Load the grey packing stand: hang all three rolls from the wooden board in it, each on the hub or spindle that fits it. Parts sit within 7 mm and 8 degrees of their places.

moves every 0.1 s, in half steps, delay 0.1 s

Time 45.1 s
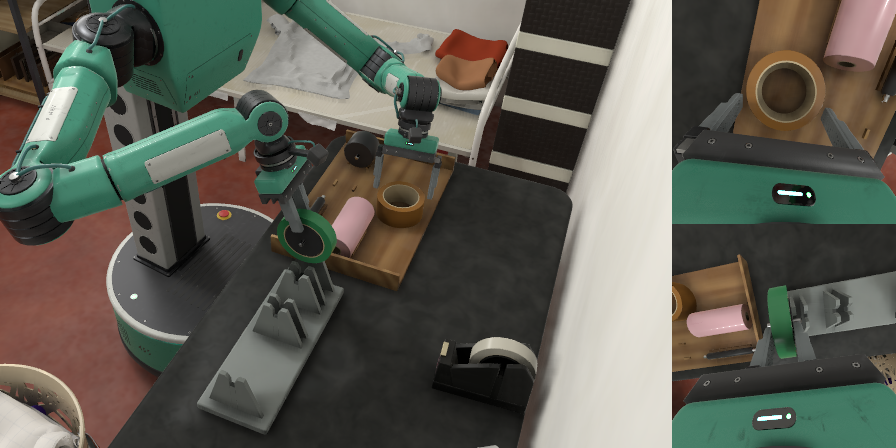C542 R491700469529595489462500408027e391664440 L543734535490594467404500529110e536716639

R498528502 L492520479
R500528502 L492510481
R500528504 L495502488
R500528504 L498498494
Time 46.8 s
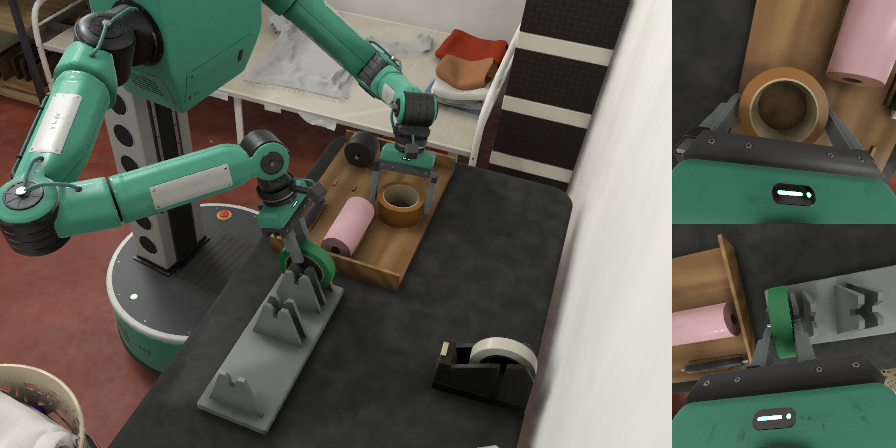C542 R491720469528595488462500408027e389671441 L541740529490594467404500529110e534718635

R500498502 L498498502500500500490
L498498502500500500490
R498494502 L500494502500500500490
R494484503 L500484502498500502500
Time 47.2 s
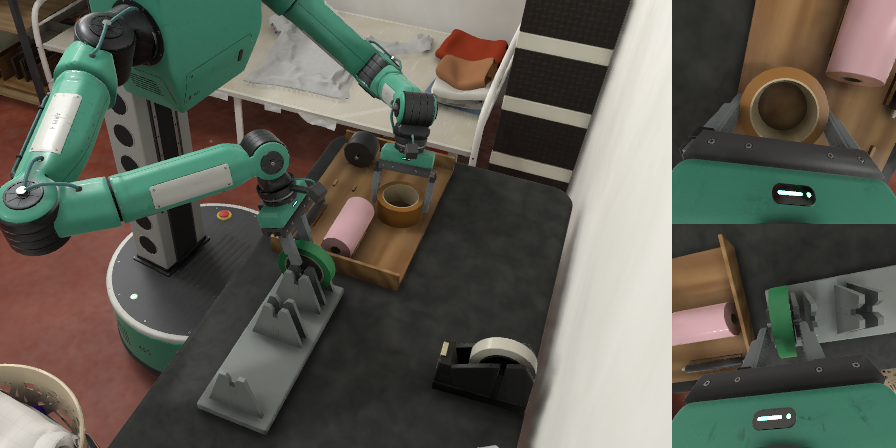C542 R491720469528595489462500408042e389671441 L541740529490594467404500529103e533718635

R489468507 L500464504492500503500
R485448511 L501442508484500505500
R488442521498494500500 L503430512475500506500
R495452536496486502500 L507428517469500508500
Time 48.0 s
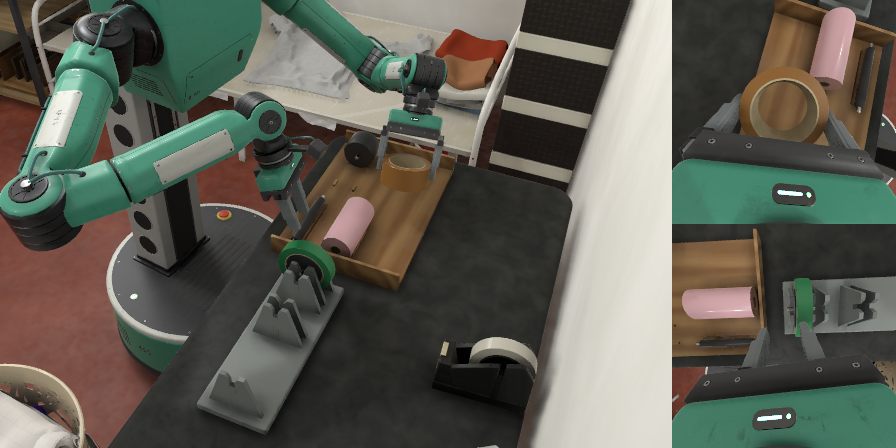C542 R490707481529595488477495403042e395668441 L543720534483578440404501528103e532720647

R522508578488466505500 L515474541463500509500
R522506578488466505500 L515474541463498511500
R520506578490466503500 L515472541463498511500
R520508576490466503500 L515472541465500509500
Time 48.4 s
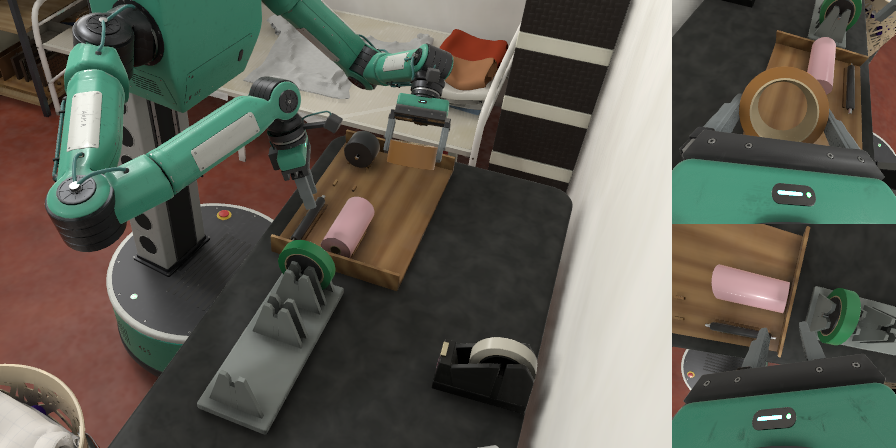C542 R495709498529595487503486401042e412670443 L547714543478557421404501527103e525727661

R520508576490466503500 L515472541465500509500
R520508576490468503500 L517474543463498511500e452532524
R520506576488468503500 L517472543463498511500e451534516
R520506576488466505500 L515470543463500509500e453530508
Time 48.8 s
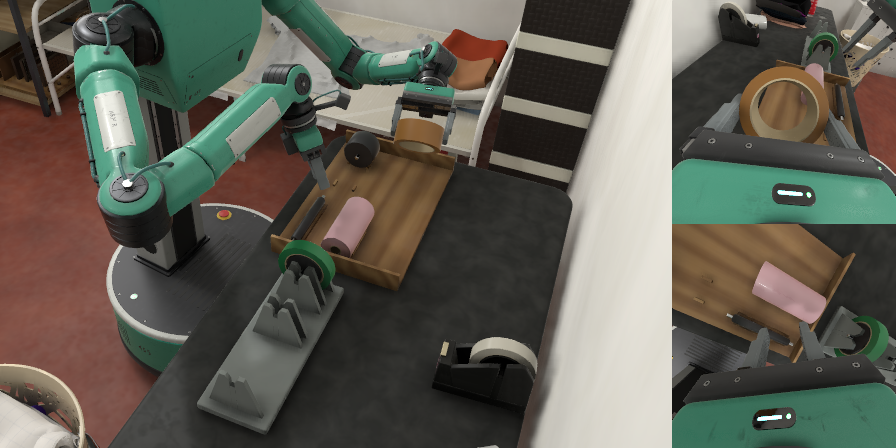C542 R500711514530595487528479406042e429672448 L551708552476532408403501526103e516733669

R520506574490466505500 L515472543465500509500e456528500
R520508574490466503500 L515472543465500509500
R520508574490466503500 L515470543463500509500
R520506576490466503500 L515470543463498511500
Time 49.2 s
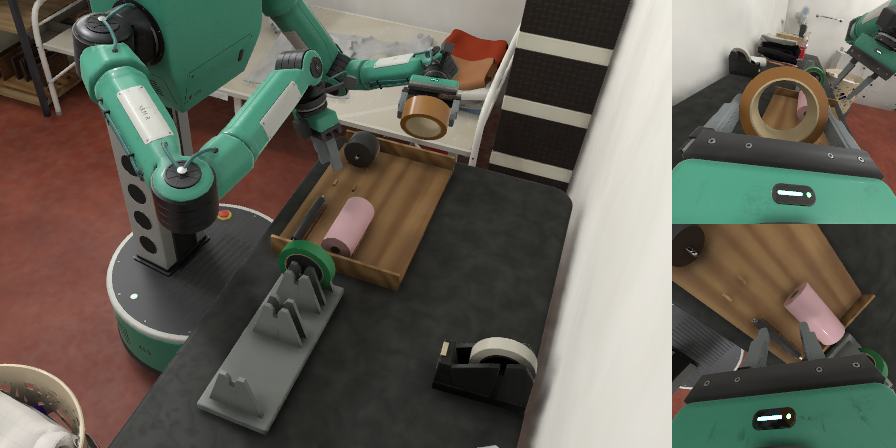C542 R504713529530595487549473417042e447671457 L554703561475508404403501525103e505739670

R520508576490468503500 L517472543465498511500
R520508574490468503500 L515472543467500509500
R520512572490468503500 L511476537471500508500
R518518570490468503500 L508482525479500506500
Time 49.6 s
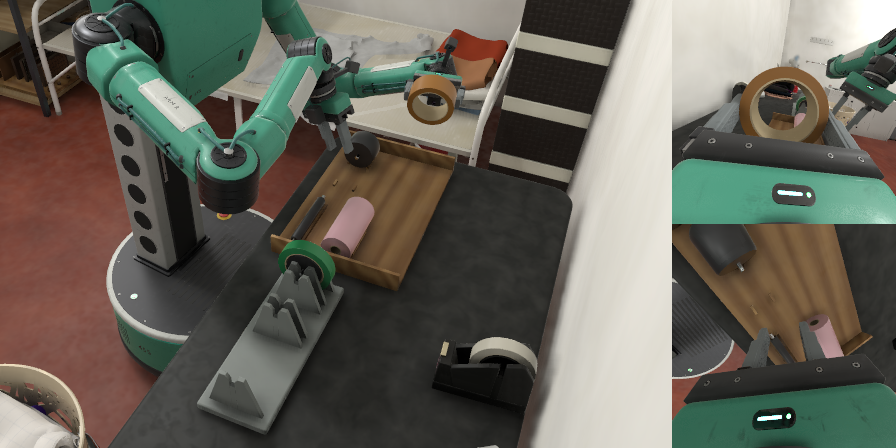C542 R510715548530594487571468438042e462671468 L559696572476476406403500524103e497744667

R517530566490470503500 L503488512488500503500
R513544557492474501500 L500494504
R510544545496480502500
R506532531498486502500 L496496500500500500500
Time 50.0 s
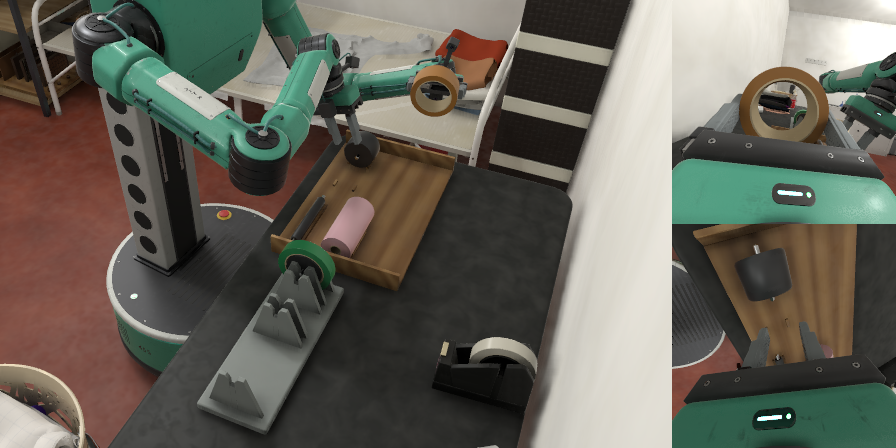C542 R514722562531594486584466458042e472672481 L560694576477466409403500524103e495746664

R503518516498492500500
R500506506
hold
hold
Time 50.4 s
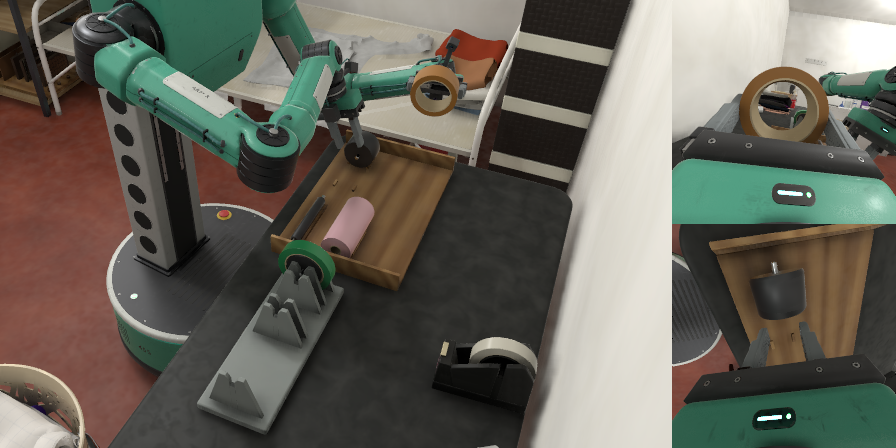C542 R515727567532594487587466465042e475674485 L560694576478466409403500524103e495746664

hold
hold
L494496496
hold
hold
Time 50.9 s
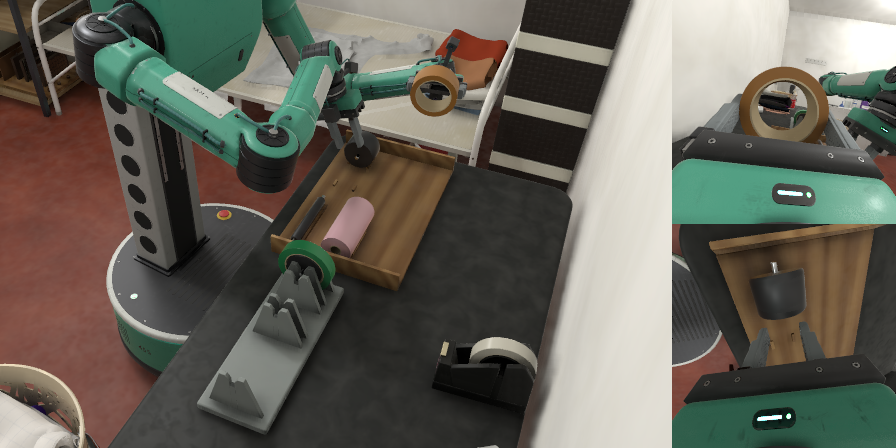C542 R515727567532594487587466464042e475674484 L560694576478466409403500524103e495746664

hold
R502510500500500500484
R506522498
R510532499
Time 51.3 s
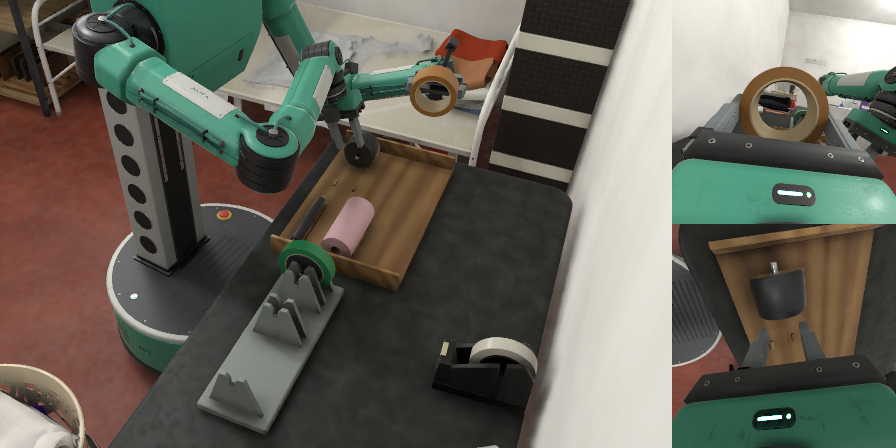C542 R516728567531594487587466464036e475674485 L560694575477466409403500524103e495746664

R514538497
R514536499
R510528499
R506518500
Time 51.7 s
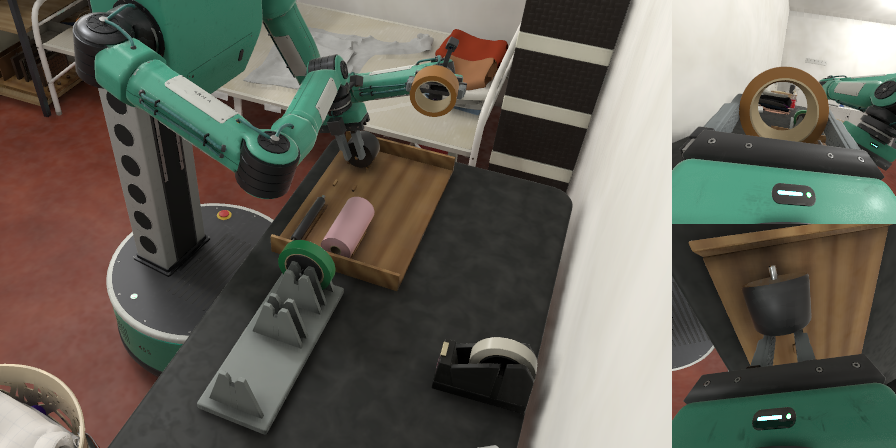C542 R519736567531594487587466464026e474678486 L560694575478466409403500524103e495746664

R502510500
hold
hold
hold
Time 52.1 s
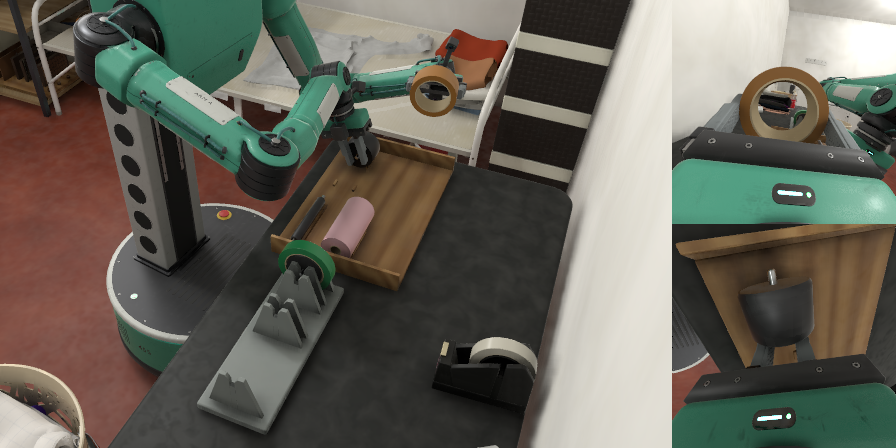C542 R520739567531594487587466464026e474680486 L560694575477466409403500524103e495746664

R498498500500500500474
hold
hold
hold
R498494498
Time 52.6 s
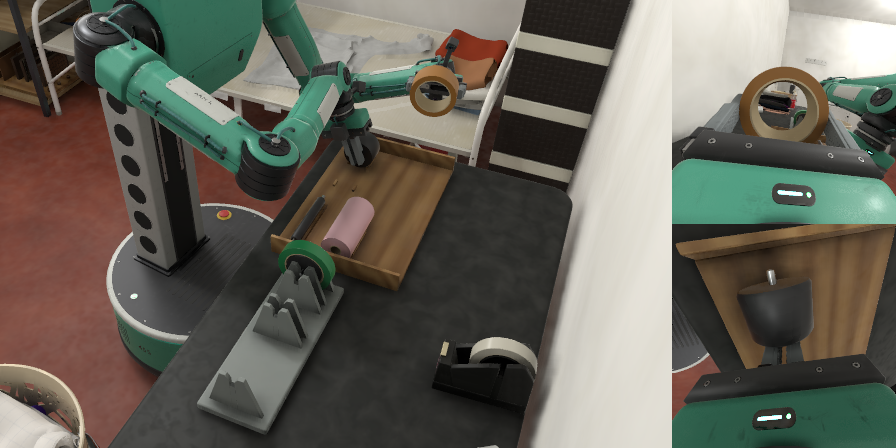C542 R520739567531594487587466464007e474680486 L560694575477466409403500524103e495746664

R498486498
R498470500
R500450498
R506434495500498498500
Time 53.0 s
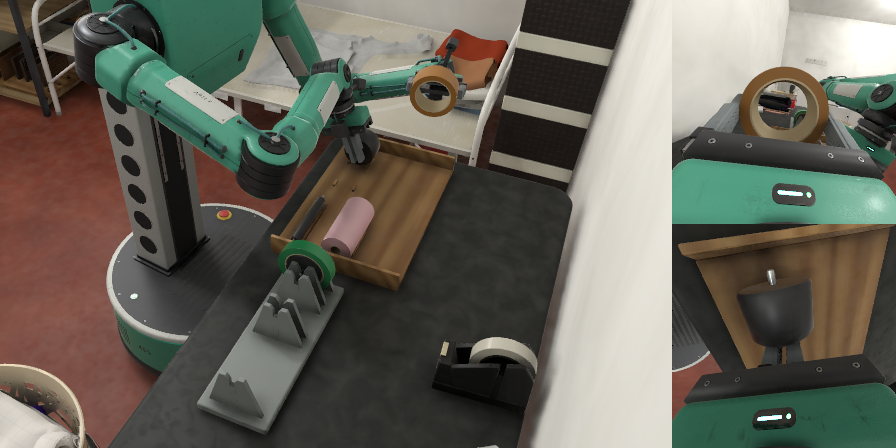C542 R520737566531594487587466465007e475678486 L560694575478466409403500524103e495746664

R515426487500494498500
R532426479498494498500
R549434468498494498500
R561440461500492498500
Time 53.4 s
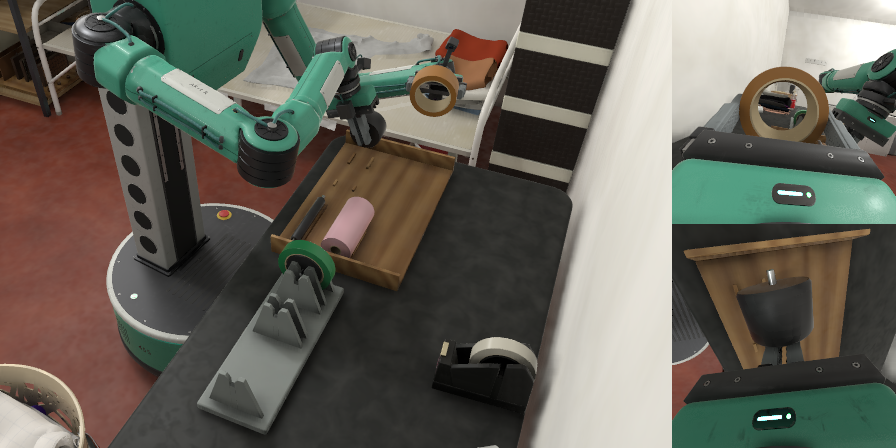C542 R523723564533594488588465467007e475669484 L560694575477466409403500524103e495746664

R568444455500492498500
R570446454498494498500
R570448454498494498500
R566448459500492498500
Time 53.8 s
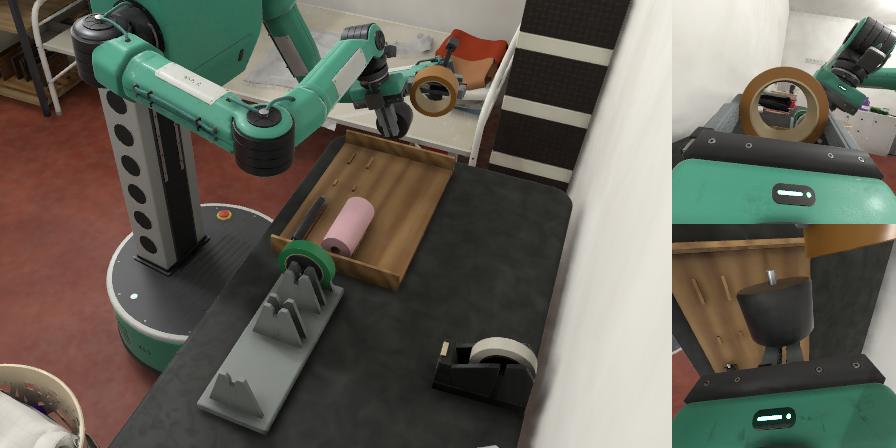C542 R540709554534593489589464472007e474661481 L560694575478466409403500524103e495746664

R561452465500492496500
R550462482
R534476505500498498500
R519486518
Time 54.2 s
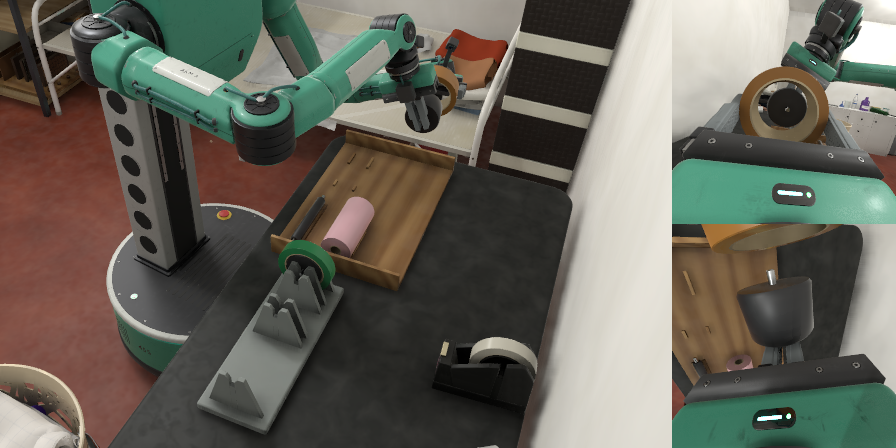C542 R552700547536593491590463477007e475655481 L560694575478466409403500524103e495746664

R508494519
R501498512
R498498504
R496498500500498500500
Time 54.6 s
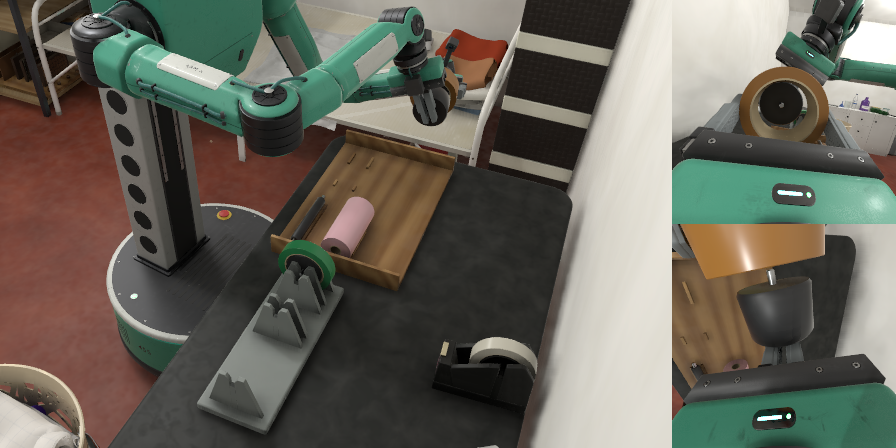C542 R557698551536593491590463477007e477654485 L560694575478466409403500524103e495746664

hold
hold
R498498504
R497500510
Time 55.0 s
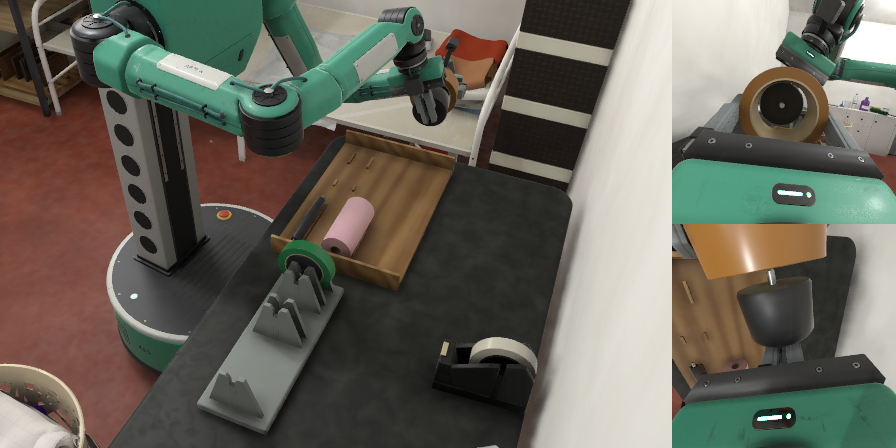C542 R557698551536593491590463478007e477654485 L560694575477466409403500524103e495746664

R499500514502500498500
R499500518
R501500518
R502498520
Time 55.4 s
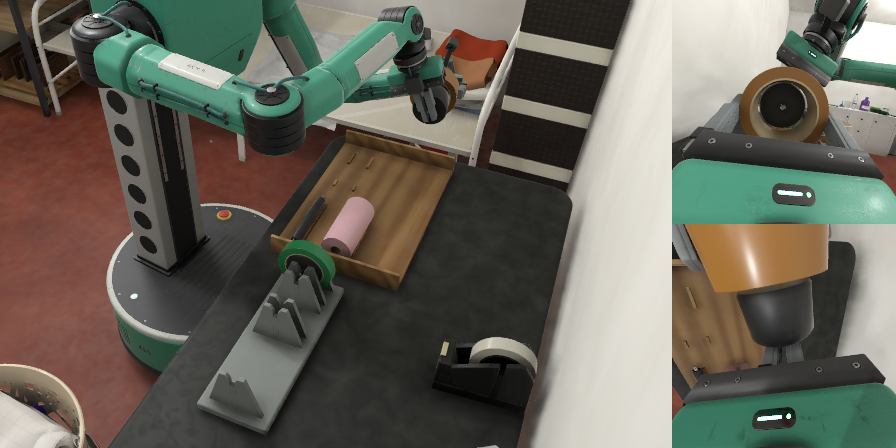C542 R557699554537593492590463478007e478655487 L560694575478466409403500524103e495746664

R504496524
R504496528
R504498528
R504498530
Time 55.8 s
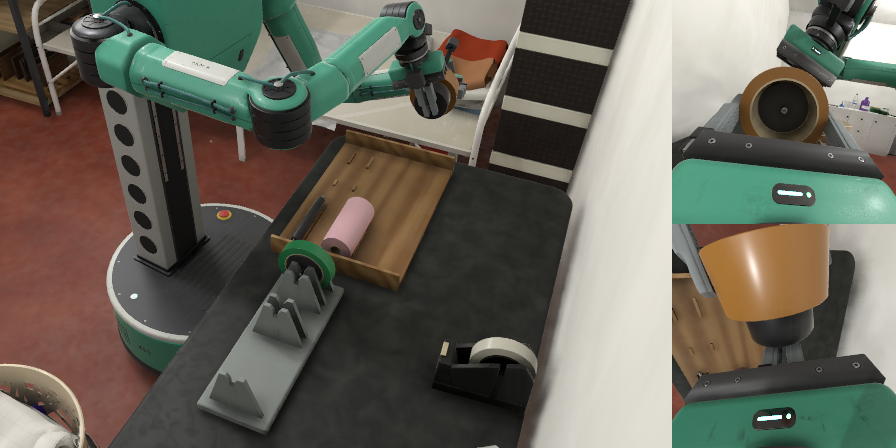C542 R558699559536593492590463478007e481654491 L560694575478466409403500524103e495746664

R504498526
R504498522
R501496516
R499496510
